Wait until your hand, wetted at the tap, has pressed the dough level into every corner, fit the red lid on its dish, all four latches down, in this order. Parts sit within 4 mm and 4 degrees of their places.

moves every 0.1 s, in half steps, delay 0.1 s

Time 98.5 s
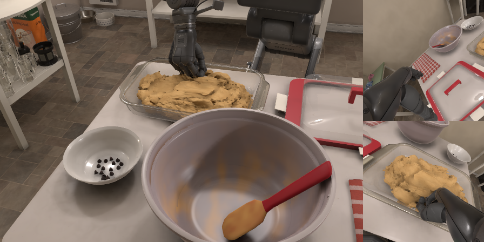C540 R505637465529595514464524410000t538568599i521542563m506540563r490538559l478537555e452580545 L625562419500600500544500590096t515512623i521394624m504394625r487393622l472396602e686562474

R480528517m500501501
R485520516t495495505
R486480515t493495506
R490436507t492495506
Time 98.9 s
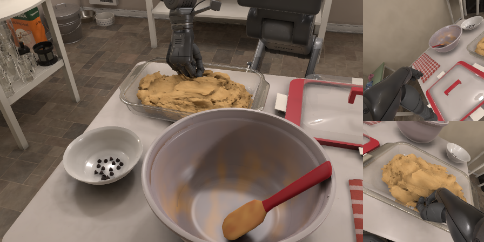C540 R503638466529595514464524410000t539568599i521542563m505540563r490538559l478537555e452581547 L625562419500600500544500590096t515512623i521394624m504394625r487393622l472396602e686562474

R501416472502512499500t492495505
R522422429500520500500t498500500e537456430
R532454396500532500500t502502497e556466401
R532478386500538500500t502503497e566476398
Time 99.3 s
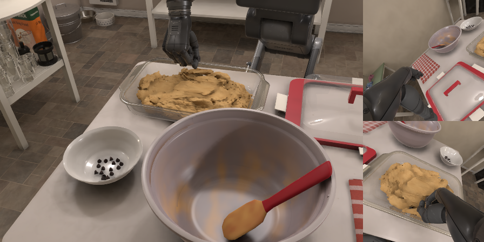C540 R503626461530594514458526413000t531562605i520542563m505541564r490538559l478537555e454575542 L623561420500600500544500590096t515512623i521394624m504394625r487393622l472396602e686562474

R529494386500542500500t502503497
R527502392498544501500
R524526405498540501500
R521550422498532501500
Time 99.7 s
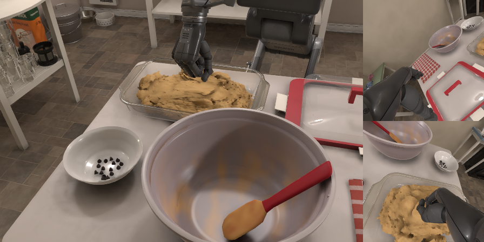C540 R509623438533594506437527427000t534564603i521542563m505541564r490538559l478537555e468571522 L624562419500600500544500590096t515512623i521394624m504394625r487393622l472396602e686562474

R516576451498520501500
R510586477
R508566494
R510548500m500500501
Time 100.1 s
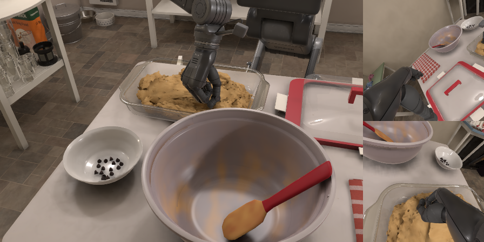C540 R513634426533594500427526437000t534565601i521542563m505540563r490538559l478537555e478577513 L624561419500600500544500590096t515512623i521394624m504394625r487393622l472396602e686562474

R513542498t500500502
R513540498
R513538498t500499503m500501502
R512536499t500498504
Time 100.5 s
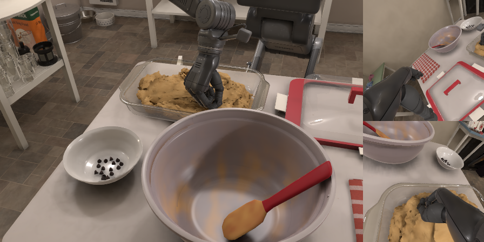C540 R514636425531595498426523437000t534567600i521542563m505539562r490538559l478537555e480578511 L624561420500600500544500590096t515512623i521394624m504394625r487393622l472396602e686562474

R511534502m500502503
R510526503
R508486504t501497504
R506448505t501497505m500502503
